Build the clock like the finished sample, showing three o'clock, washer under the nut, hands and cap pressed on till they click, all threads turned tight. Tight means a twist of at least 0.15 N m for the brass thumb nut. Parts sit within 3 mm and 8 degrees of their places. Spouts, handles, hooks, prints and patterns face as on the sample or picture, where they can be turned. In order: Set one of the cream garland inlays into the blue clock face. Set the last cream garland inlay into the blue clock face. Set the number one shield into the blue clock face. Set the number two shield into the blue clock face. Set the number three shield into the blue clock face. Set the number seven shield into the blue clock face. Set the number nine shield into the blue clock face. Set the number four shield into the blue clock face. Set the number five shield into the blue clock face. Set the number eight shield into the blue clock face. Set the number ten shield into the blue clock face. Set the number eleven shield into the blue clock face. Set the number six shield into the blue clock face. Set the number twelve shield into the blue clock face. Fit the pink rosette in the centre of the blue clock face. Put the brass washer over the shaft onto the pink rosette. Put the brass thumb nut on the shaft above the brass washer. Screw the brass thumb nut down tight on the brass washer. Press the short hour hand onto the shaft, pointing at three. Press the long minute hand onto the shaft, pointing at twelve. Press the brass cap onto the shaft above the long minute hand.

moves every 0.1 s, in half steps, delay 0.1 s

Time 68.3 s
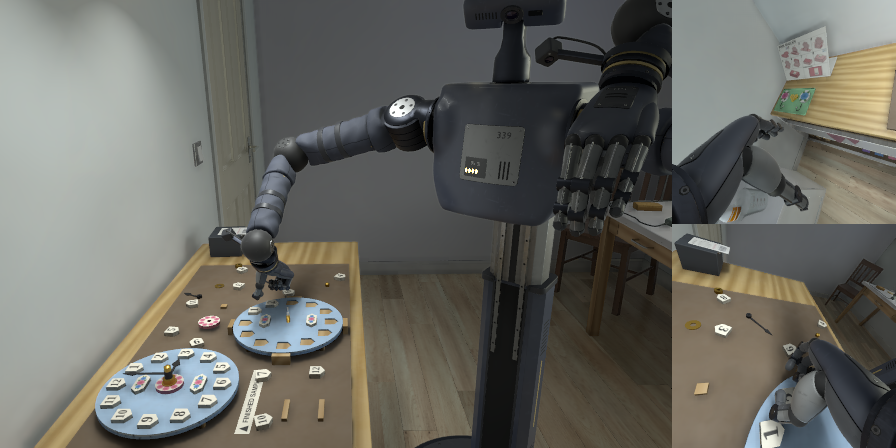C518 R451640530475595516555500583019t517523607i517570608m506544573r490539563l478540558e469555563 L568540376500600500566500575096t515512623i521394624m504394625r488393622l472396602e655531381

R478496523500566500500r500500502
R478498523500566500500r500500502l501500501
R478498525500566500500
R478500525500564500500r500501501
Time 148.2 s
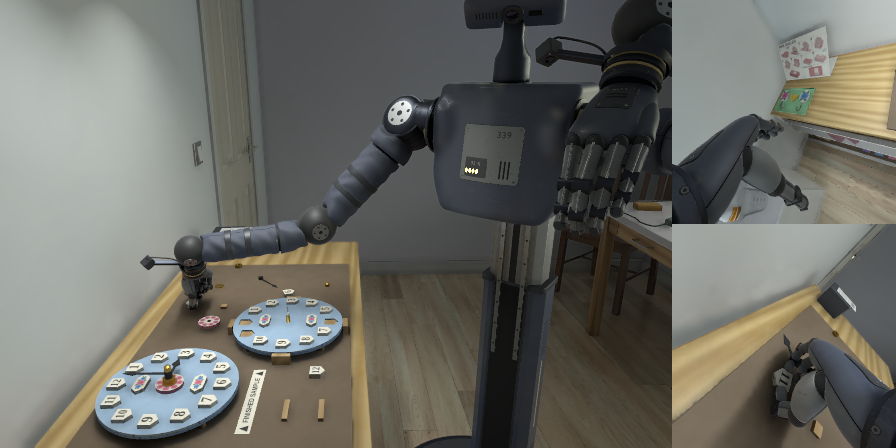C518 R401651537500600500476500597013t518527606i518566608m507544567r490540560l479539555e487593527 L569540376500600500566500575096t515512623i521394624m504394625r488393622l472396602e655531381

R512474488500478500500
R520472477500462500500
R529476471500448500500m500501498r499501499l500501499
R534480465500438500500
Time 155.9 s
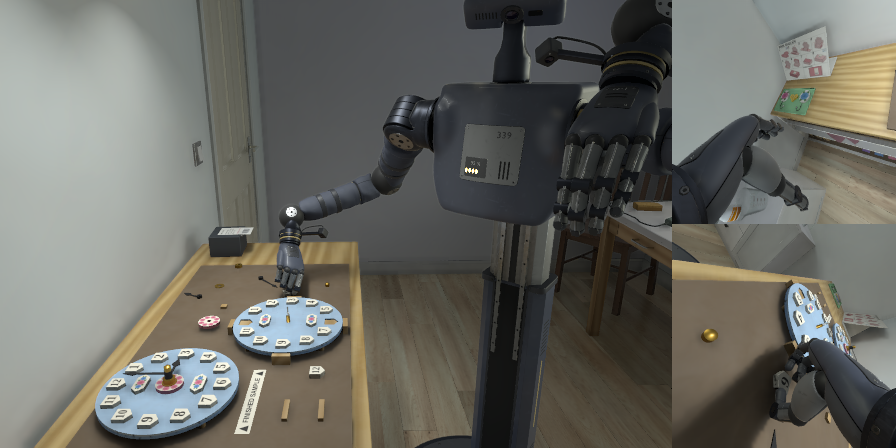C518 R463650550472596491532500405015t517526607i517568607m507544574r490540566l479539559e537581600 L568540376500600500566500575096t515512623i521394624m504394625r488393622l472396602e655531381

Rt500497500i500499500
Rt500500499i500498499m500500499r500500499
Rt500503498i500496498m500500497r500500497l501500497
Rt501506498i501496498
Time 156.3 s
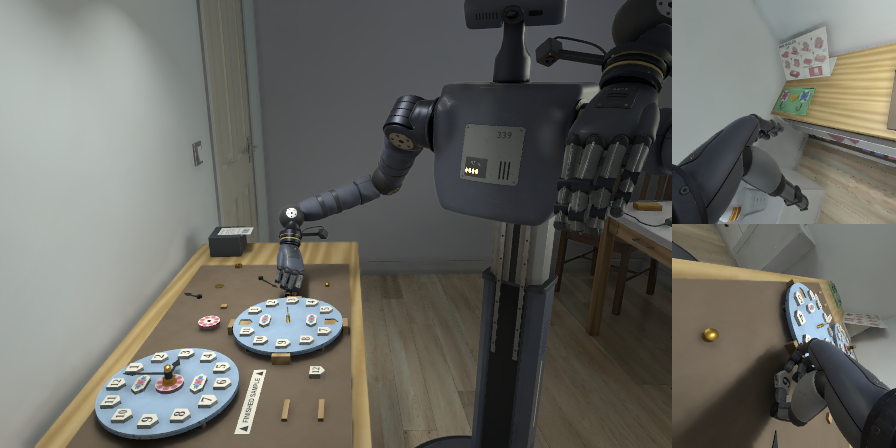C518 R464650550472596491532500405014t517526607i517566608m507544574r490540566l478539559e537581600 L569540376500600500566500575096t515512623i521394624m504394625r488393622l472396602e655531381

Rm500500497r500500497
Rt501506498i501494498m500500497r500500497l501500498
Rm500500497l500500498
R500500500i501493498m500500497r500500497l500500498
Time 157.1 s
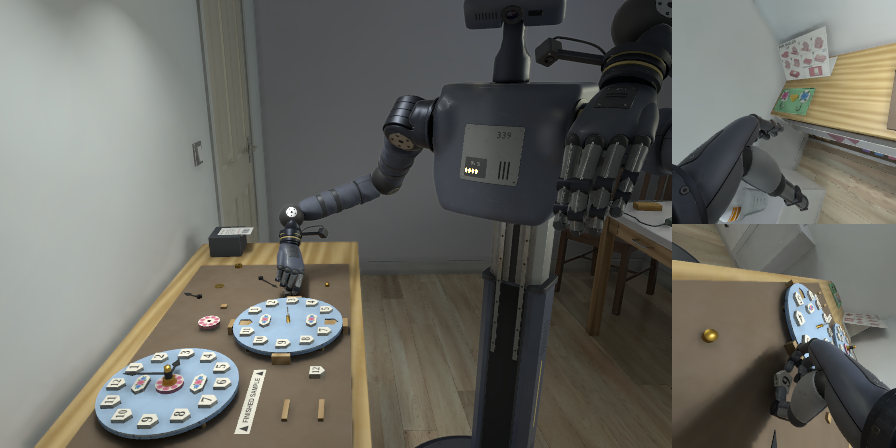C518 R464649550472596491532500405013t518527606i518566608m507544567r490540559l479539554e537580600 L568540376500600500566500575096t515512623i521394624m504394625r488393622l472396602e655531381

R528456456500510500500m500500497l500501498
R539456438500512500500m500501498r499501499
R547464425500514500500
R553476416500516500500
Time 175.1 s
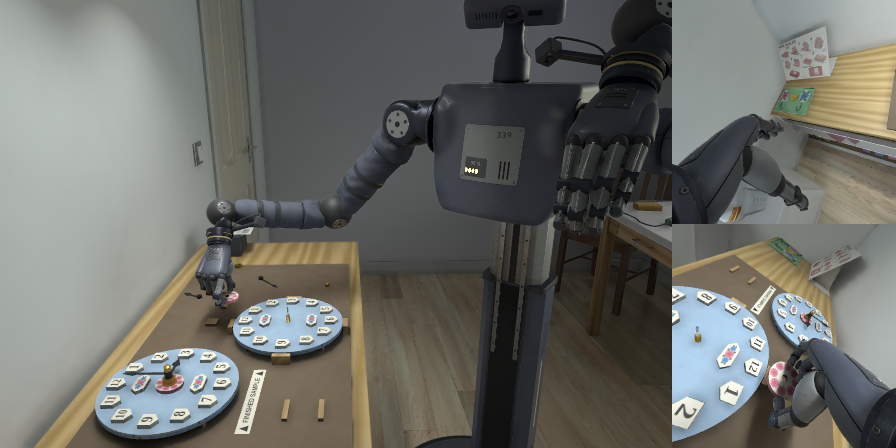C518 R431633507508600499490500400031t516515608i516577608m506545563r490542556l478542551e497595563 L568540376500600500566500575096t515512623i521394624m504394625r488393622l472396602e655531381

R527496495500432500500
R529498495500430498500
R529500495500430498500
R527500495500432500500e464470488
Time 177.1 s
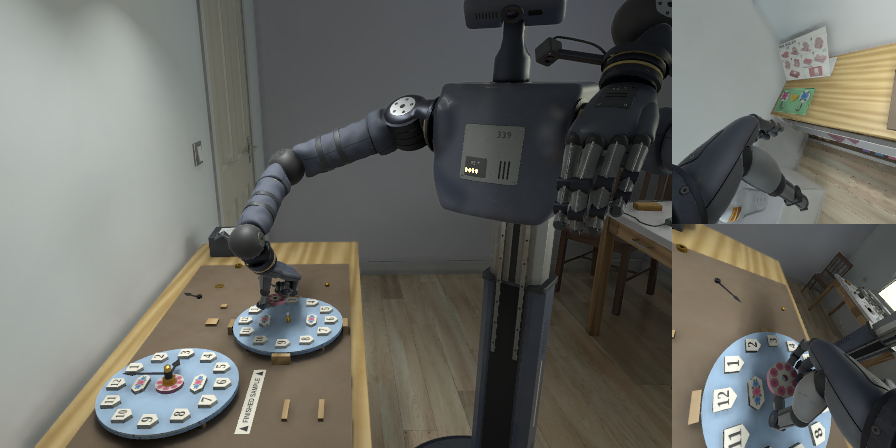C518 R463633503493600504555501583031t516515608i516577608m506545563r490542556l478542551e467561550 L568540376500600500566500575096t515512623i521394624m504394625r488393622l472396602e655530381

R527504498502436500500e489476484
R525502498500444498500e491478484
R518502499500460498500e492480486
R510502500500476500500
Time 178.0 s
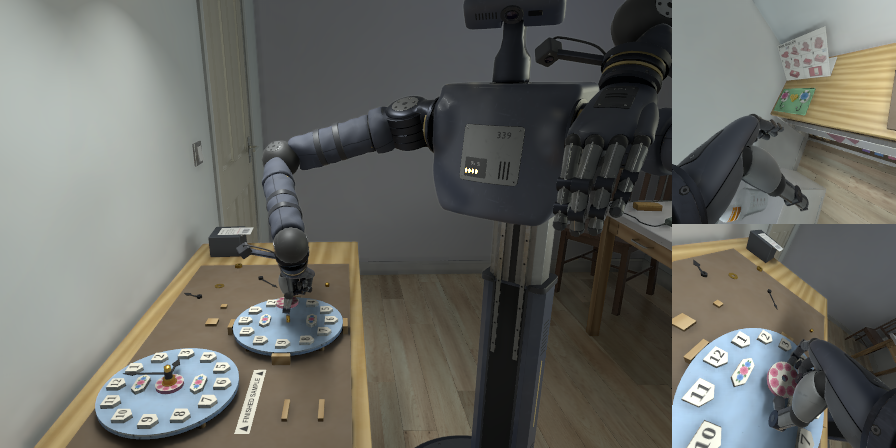C518 R469634502492600501505500600031t516515608i516577608m506545563r490542556l478542551e464555545 L568540376500600500566500575096t515512623i521394624m504394625r488393622l472396602e655531381

hold
R500504500
R500510500
R500514500
R500520500
R500524500
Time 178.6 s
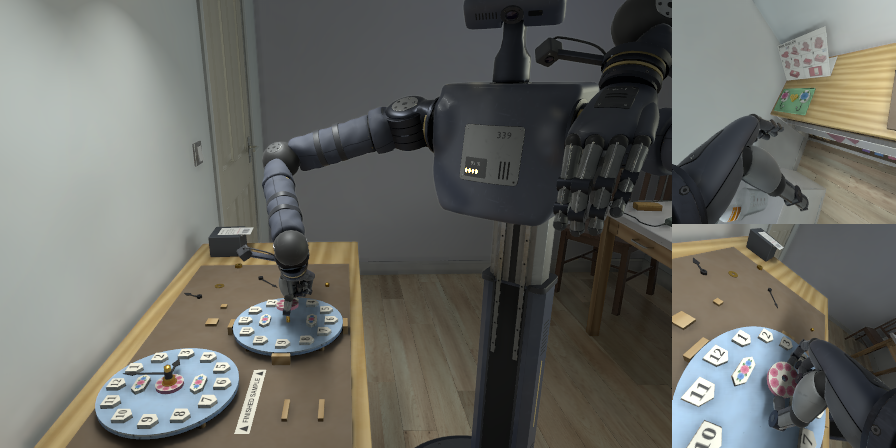C518 R469636502492600501506500600031t516515608i516577608m506545563r490542556l478542551e464555545 L568540376500600500566500575096t515512623i521394624m504394625r487393622l472396602e655531381

R500524500
R500522500
R502518500
R502512500
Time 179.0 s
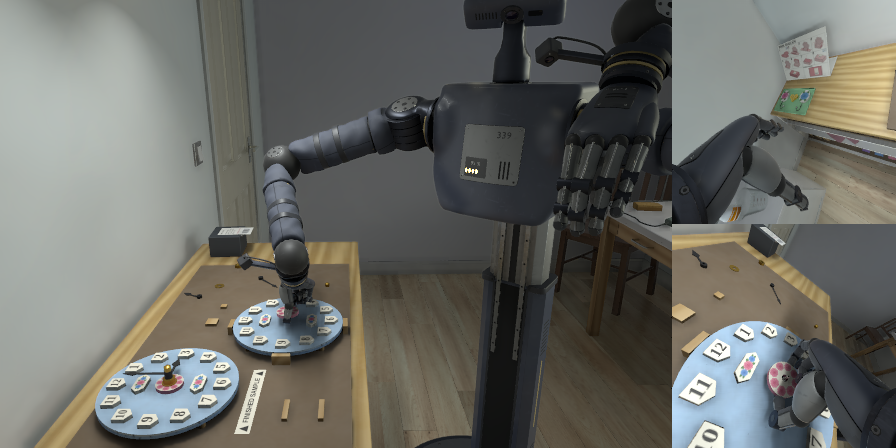C518 R469641502492600501506500600031t516515608i516577608m506545563r490542556l478542551e465558543 L568540376500600500566500575096t515512623i521394624m504394625r488393622l472396602e655531381

R500506500
R500504500
hold
hold
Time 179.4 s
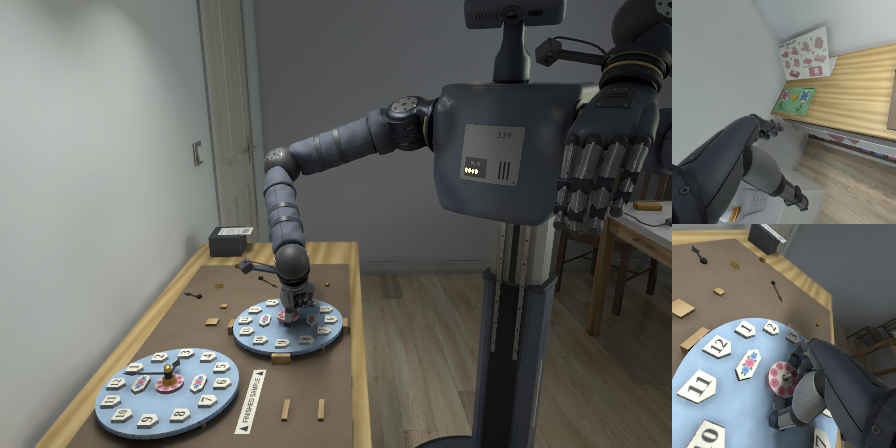C518 R469643502492600501506500600031t516515608i516577608m506545563r490542556l478542551e465559543 L568540376500600500566500575096t515512623i521394624m504394625r488393622l472396602e655531381

hold
R500504500
R500510500
R500514500500500502500
R502514500t500505499i501495499
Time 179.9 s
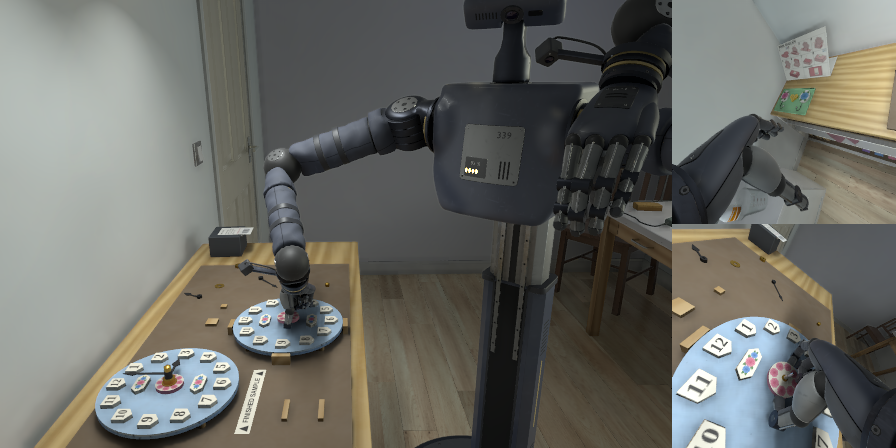C518 R469644502492600501506500600031t516515608i516577608m506545563r490542556l478542551e465559543 L568540376500600500566500575096t515512623i521394624m504394625r488393622l472396602e655531381

R502508500t500502500i500498500
Rt500499502i500501500
Rt499498503i499502501
Rt499496506i499503503
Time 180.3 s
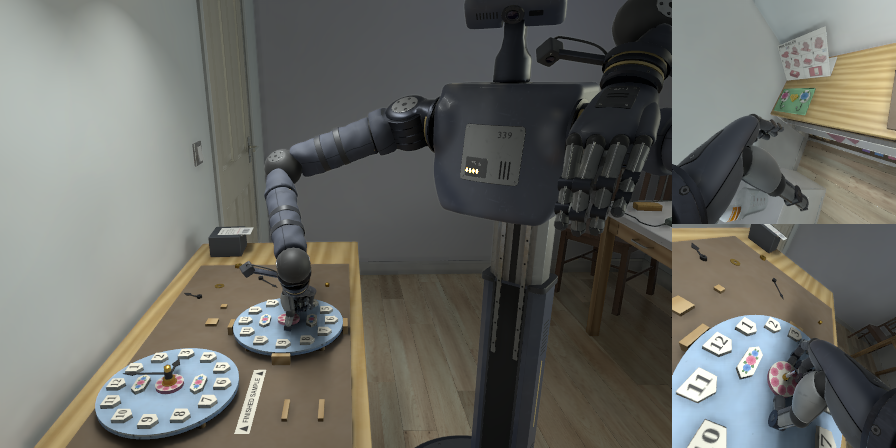C518 R469645502491600500506500600031t516516607i516578608m506545563r490542556l478542551e465560542 L569540376500600500566500575096t515512623i521394624m504394625r488393622l472396602e655531381

Rt499495509i499503506
Rt499492510i500504509m500499505r500500503l500498504
Rt498490509i500507509m500498507r500499504l500499503
Rt497489506i500508507m500499508r500500505l501498506
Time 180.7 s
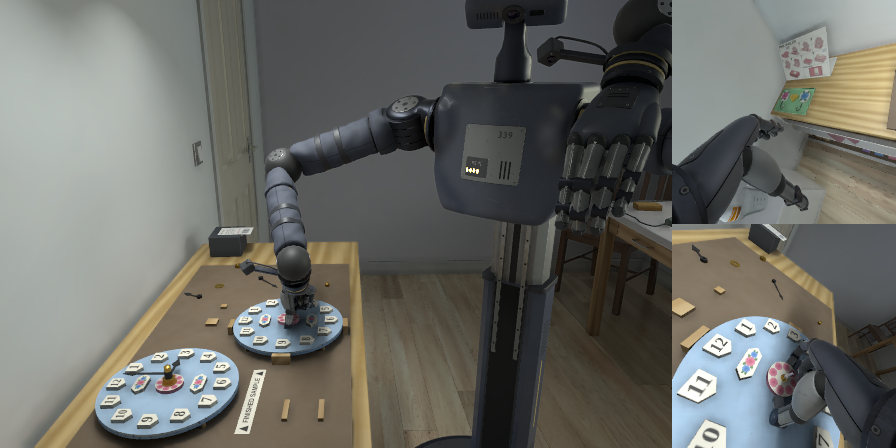C518 R469644501491600500506501600031t516517613i515580613m506545564r490542557l478541552e465559543 L569540376500600500566500575096t515512623i521394624m504394625r488393622l472396602e655530381

Rt497489504i499509505m500500506r500500504
Rt497490502i499510503m500500505r500500504l500500503
R498522502t497490501i499510502r500500502l500500502
R498520500t498490500r500500502l500500502
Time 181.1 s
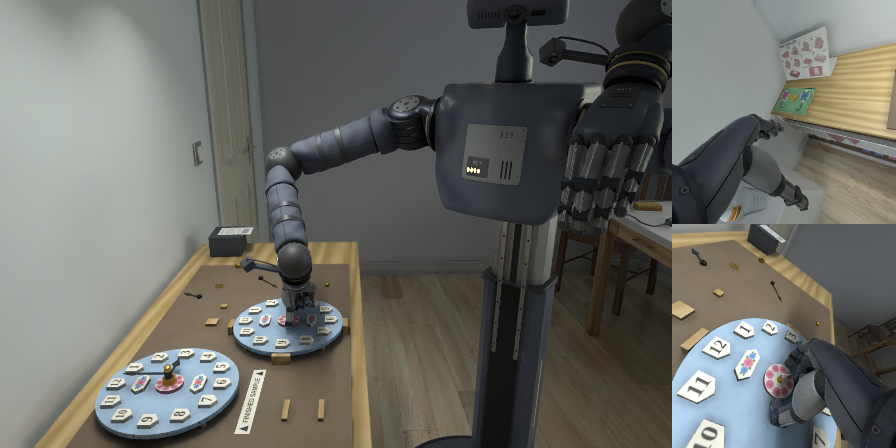C518 R469643501490600500506500600036t515512617i515583619m506544573r490542563l479539557e465559543 L570540376500600500566500575096t515512623i521394624m504394625r487393622l472396602e655531381

R498514500i499509501
R498510502t498492500i499509500r500499501
R498508502t499495500r500499501
Rt500498500
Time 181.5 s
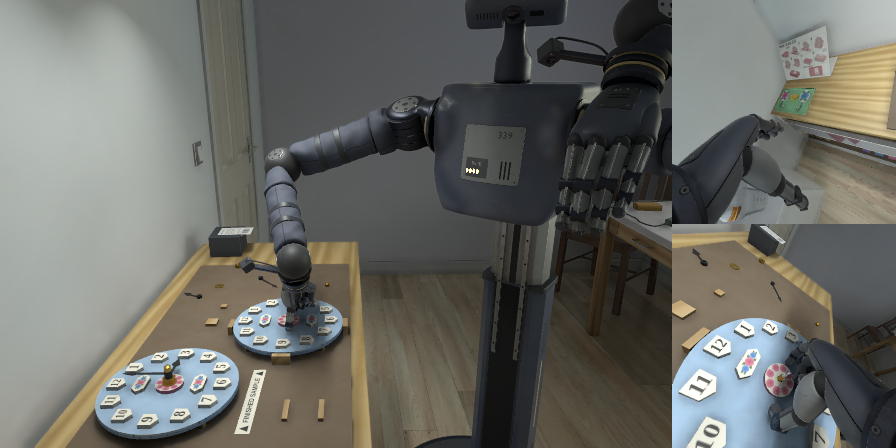C518 R469643501491600501506500600044t513506617i515586619m506543574r490542565l478539559e465559542 L569541376500600500566500575096t515512623i521394624m504394625r487393622l472396602e655531381

R500508502500500500500t501499500i500503499r500499501
Rt501500500i500501499
Ri500499499
R498502502t501500500i500496499
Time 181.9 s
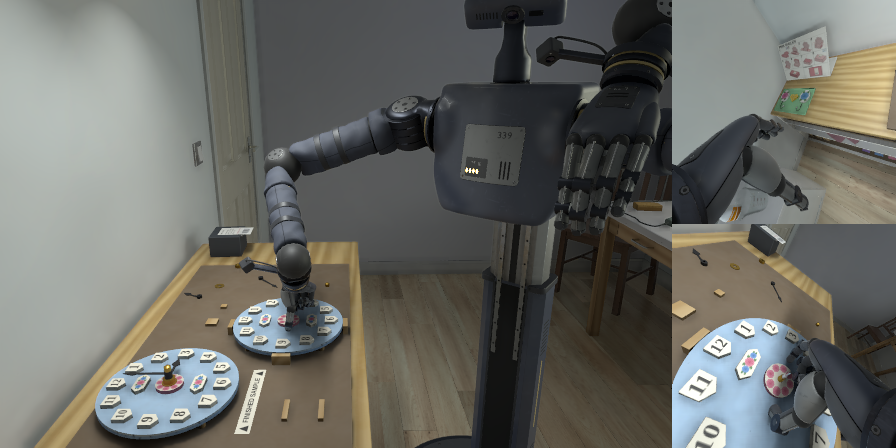C518 R469643501491600501506500600047t513505617i514591618m506543574r490540566l478539559e465559543 L569540376500600500566500575096t515512623i521394624m504394625r488393622l472396602e655531381

R498494502i500495499
R500480500502508498500t502499500i501496500
R500466498502520500500t501502499
R500458498500536500500t501503500
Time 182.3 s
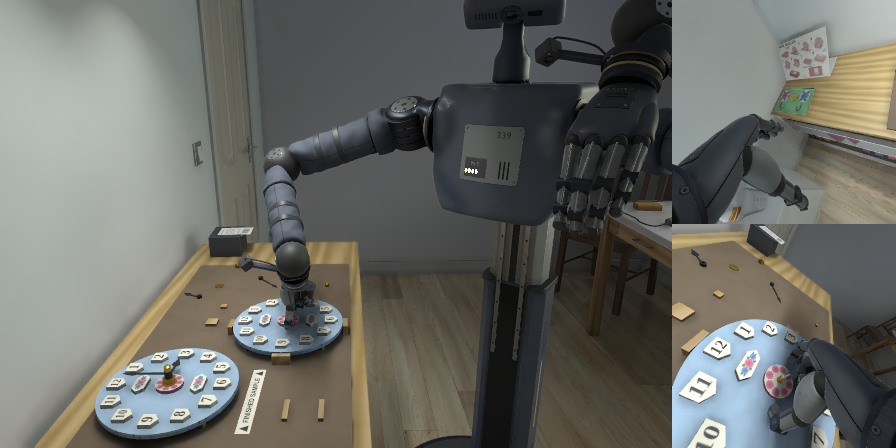C518 R469641501492600501508500600045t514505617i515586617m506543574r490540566l478539559e465558543 L568540376500600500566500575096t515512623i521394624m504394625r488393622l472396602e655531381

R500458500500548500500i500499500
R498462502500558500500t500502500
R498470500500562500500
R500480500500564500500
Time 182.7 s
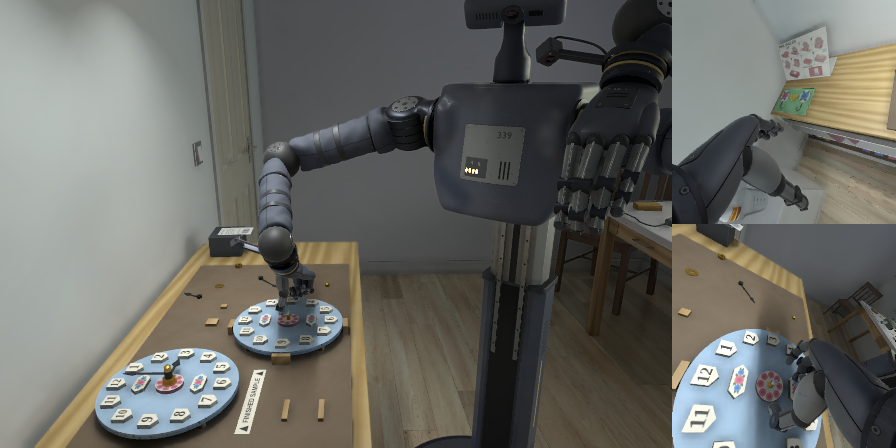C518 R469632501492600504540500592041t515508616i515585618m506543574r490540566l478539559e464555546 L569540376500600500566500575096t515512623i521394624m504394625r488393622l472396602e655531381

R500490500500566500500e501490518
R500496500500566500500e501488520
R498498500500564498500
R498500500500564498500
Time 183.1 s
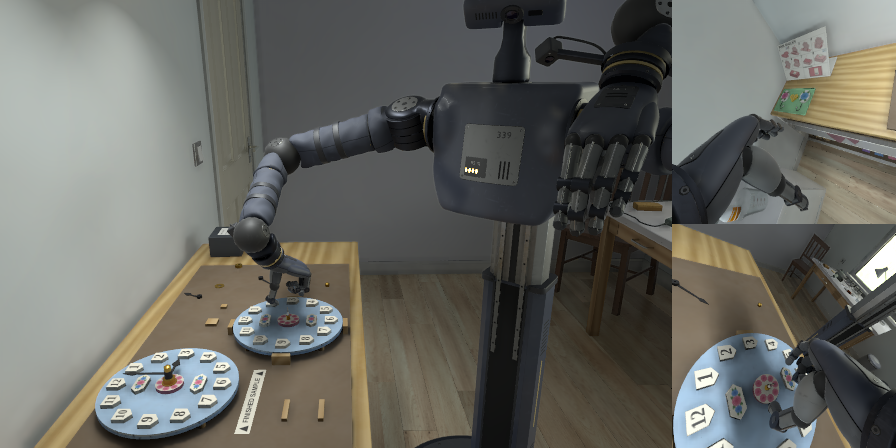C518 R469629501494600508579500562041t515509616i515585618m506543574r490540566l478539559e465553550 L568540376500600500566500575096t515512623i521394624m504394625r487393622l472396602e655531381

R498500500500564500500
R500502500498564500500
R500502502498564500500
R500504502500564500500
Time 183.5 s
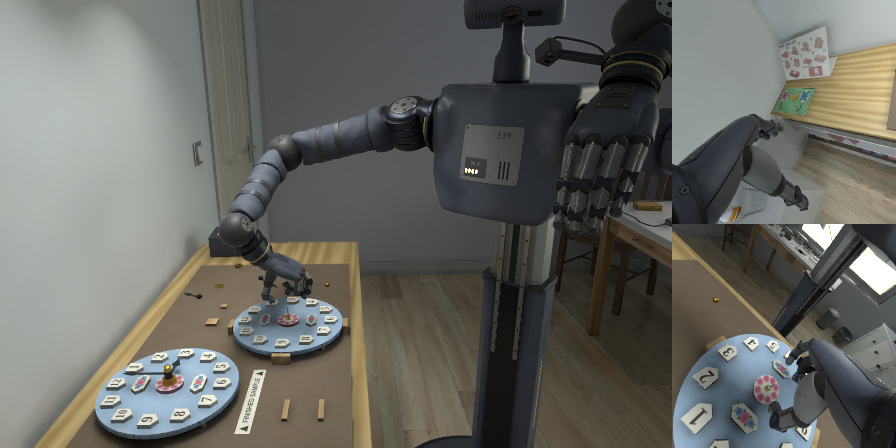C518 R469629501499600509598499518041t515509616i515585618m506543574r490540566l478539559e466552557 L568540376500600500566500575096t515512623i521394624m504394625r488393622l472396602e655531381

R500506500500564500500
R500508500500558500500
R500506500498550502500
R500504500498536502500
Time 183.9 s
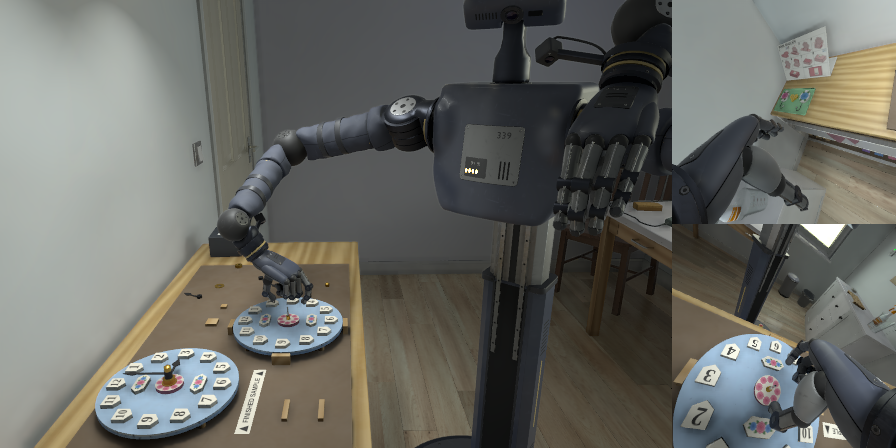C518 R469630501503600509596499472041t515509616i515585618m506543574r490540566l478539559e469550566 L568540376500600500566500575096t515512623i521394624m504394625r488393622l472396602e655531381

R500502502500522500500
R500500500500510500500
hold
hold
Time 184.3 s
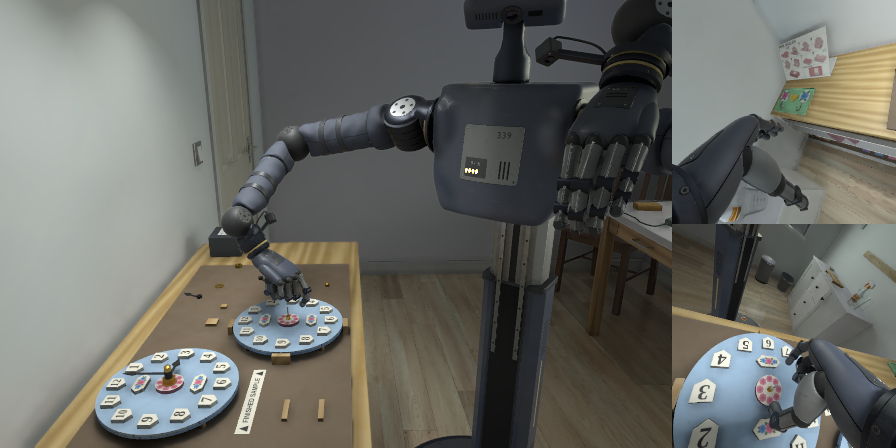C518 R469631501504600508589500454041t515509616i515585618m506543574r490540566l478539559e470548570 L568540376500600500566500575096t515512623i521394624m504394625r488393622l472396602e655531381

hold
hold
Re504510503
Re507520505
Re511526508
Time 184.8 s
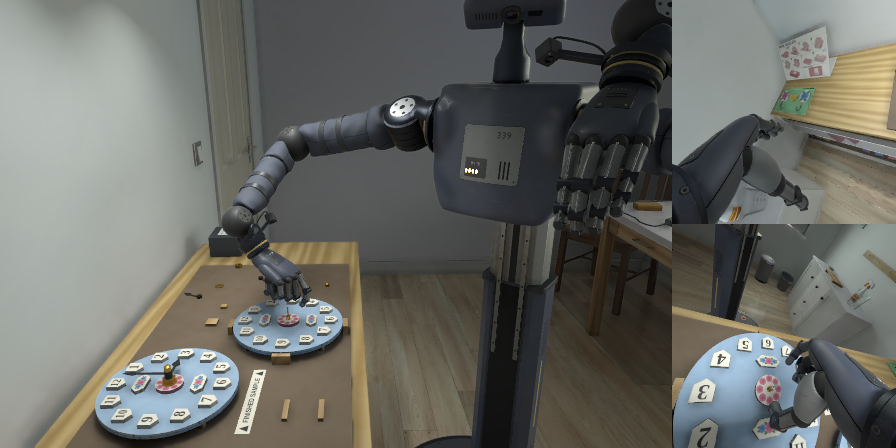C518 R469631501504600508589500454041t515509616i515585618m506543574r490540566l478539559e471549570 L568540376500600500566500575096t515512623i521394624m504394625r488393622l472396602e655531381

Re511530506
Re511528506
Re513530506
Re513532504
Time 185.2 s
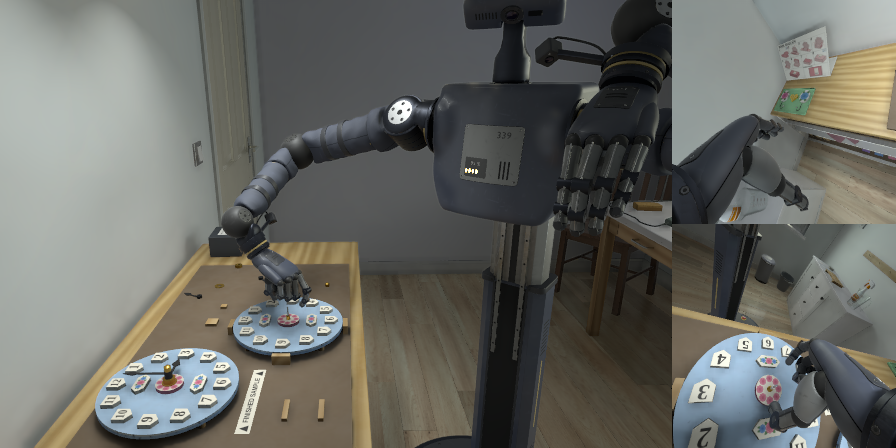C518 R469631501504600508589500454041t515509616i515585618m506543574r490540566l478539559e473555572 L568540376500600500566500575096t515512623i521394624m504394625r487393622l472396602e655531381

Re515534505
Re519540505
Re522546502
Re525550498
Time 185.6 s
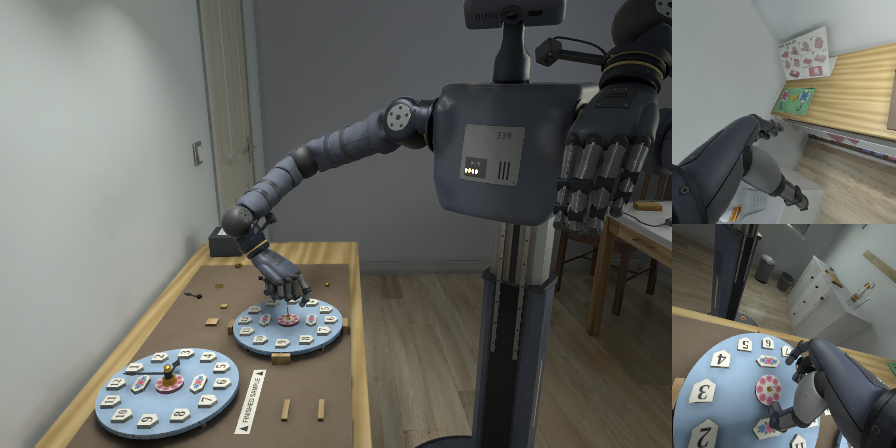C518 R469631501504600508589500454041t515509616i515585618m506543574r490540566l478539559e477562573 L568540376500600500566500575096t515512623i521394624m504394625r488393622l472396602e655531381

R500500498e527552496
Re530556491
R500500500500500500500e533560487
R500500500e536562482
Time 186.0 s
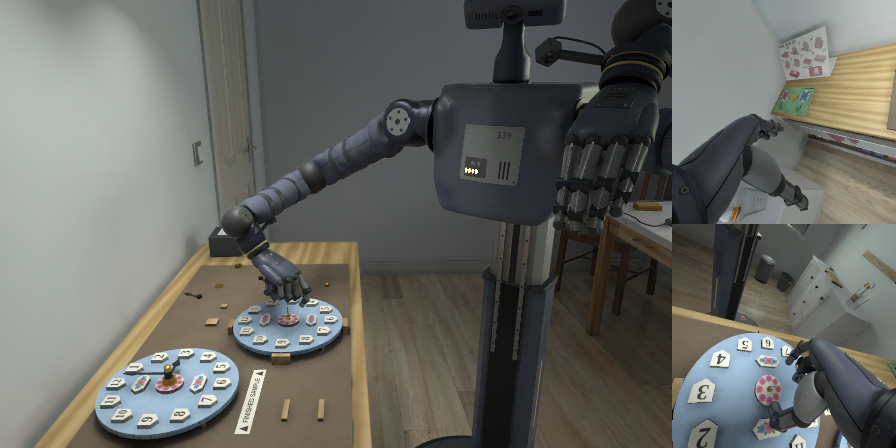C518 R469631501504600507589500454041t515509616i515585618m506543574r490540566l478539559e482573572 L568540376500600500566500575096t515512623i521394624m504394625r488393622l472396602e655530381

Re537562476
Re538562468
Re539560462
Re540556458
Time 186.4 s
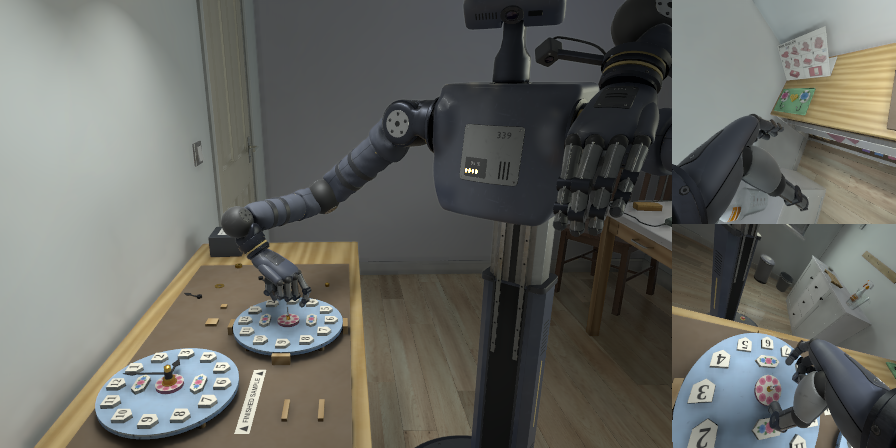C518 R469631501505600507589499453041t515509616i515585618m506543574r490540566l478539559e490587567 L568540376500600500566500575096t515512623i521394624m504394625r488393622l472396602e655531381

R500500500e525536470
Re510514488
hold
hold
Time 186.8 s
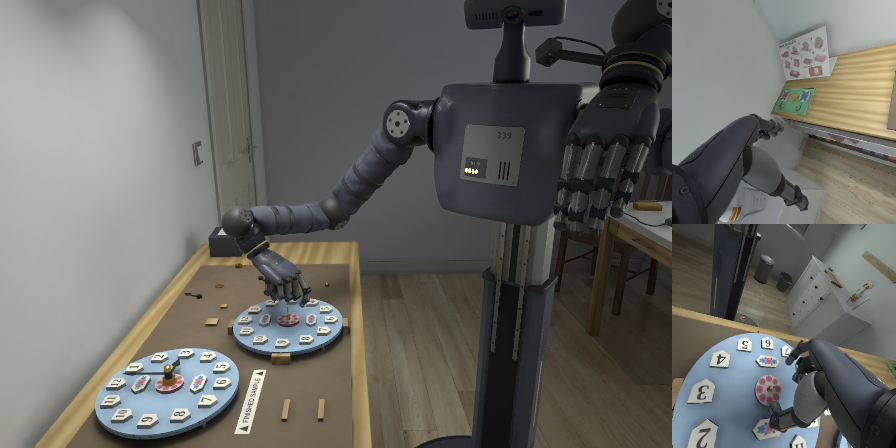C518 R469631501505600507589499453041t515509616i515585618m506543574r490540566l478539559e496595561 L569541376500600500566500575096t515512623i521394624m504394625r487393622l472396602e655531381

R492500509500506500500
R483498519500516500500t500503497i500496494e496484526
R465496539500528500500t501512490i501488490e491466551
R450494556500540500500i501489491e490452569
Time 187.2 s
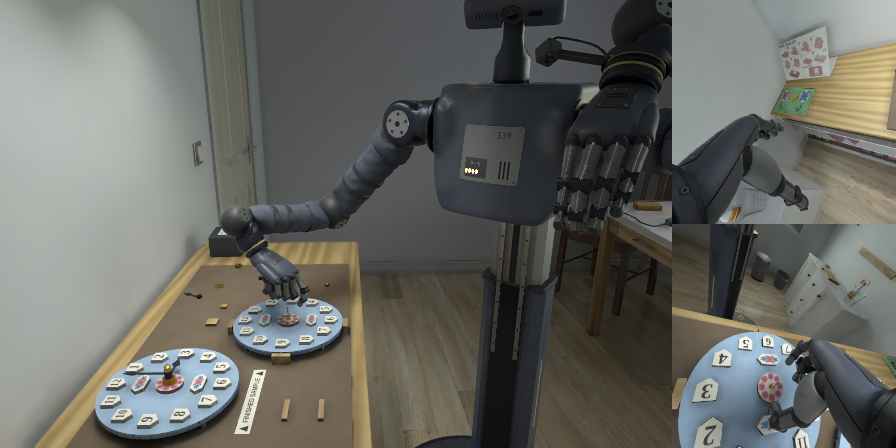C518 R468631502505600507587499451040t515509616i515585617m506543574r490540566l478539559e496594563 L568540376500600500566500575096t515512623i521394624m504394625r487393622l472396602e655531381

R437494570500552500500t501510494i501491496e500452571
R430494577500558500500t500501499i500497499
R428496579500560502500t501503499i501496499m500500498r500500498l501500498
R430498579500560502500i500499500m500500501r500500501l501500500
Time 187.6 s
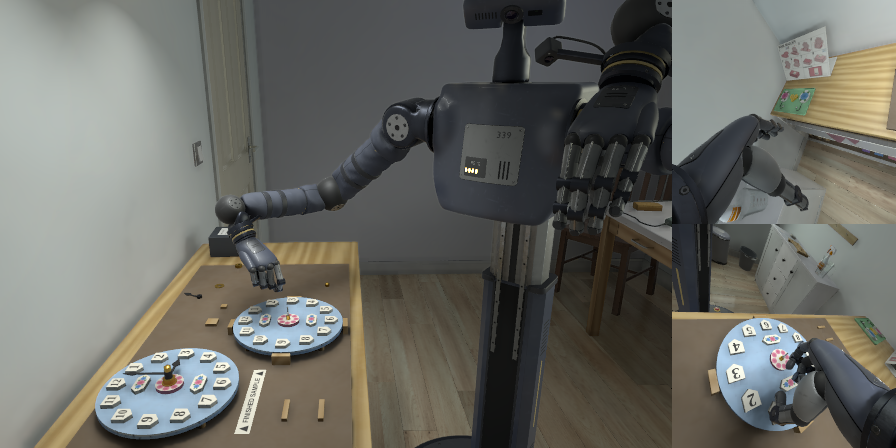C518 R455630517508600505562499422021t516521607i517571608m506543574r490540566l478539559e496585577 L568540376500600500566500575096t515512623i521394624m504394625r488393622l472396602e655530381

R430498579500560500500t500499499m500500501r500500501
R428500579500560500500t500501499i500497499m500500499r500501500
R428502579502558502500t500501500i500501500m499500500r499500500l500500501
R430504579502558502500i500501500m499500500r499500500
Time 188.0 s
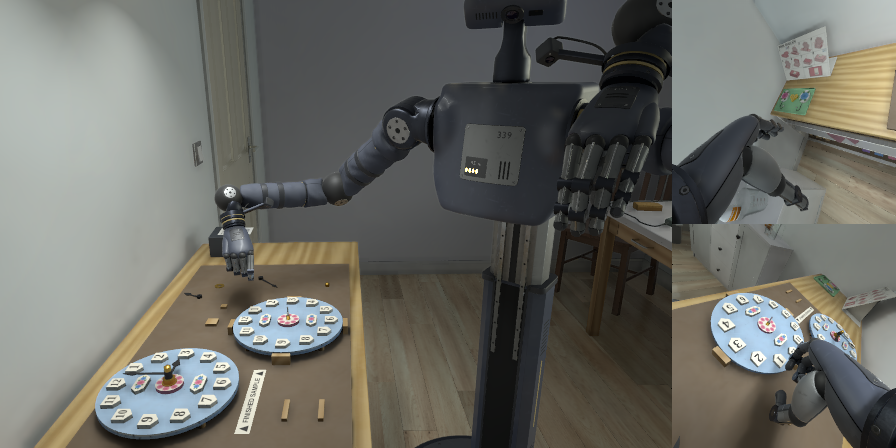C518 R439629534509600501522499402020t516522606i517570608m506543574r490540566l479539559e500583582 L569540376500600500566500575096t515512623i521394624m504394625r488393622l472396602e655530381

R432512578502558500500t500500501m500500501r500500501
R435524574502556500500
R435538570502552502500
R438550565502550502500
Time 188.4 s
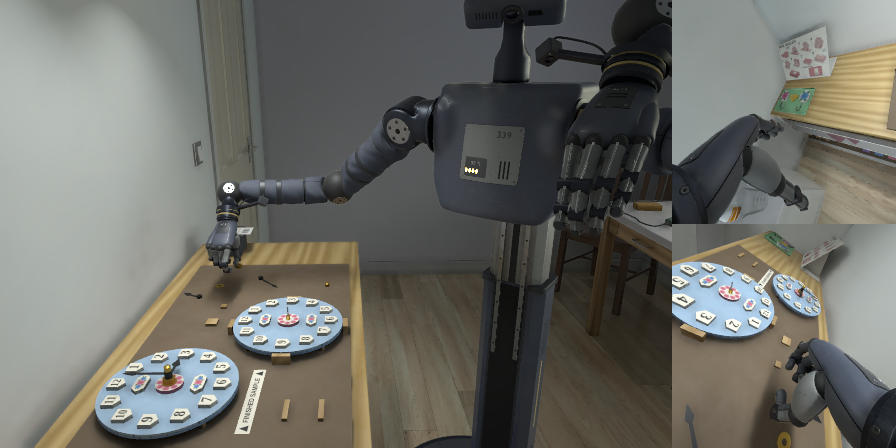C518 R425632551509600498479499402019t516523606i517571608m506543574r490540566l479539560e500582583 L569540376500600500566500575096t515512623i521394624m504394625r487393622l472396602e655530381

R446554558502546500500
R455552549502538500500
R468538535502526502500
R480524521502516502500
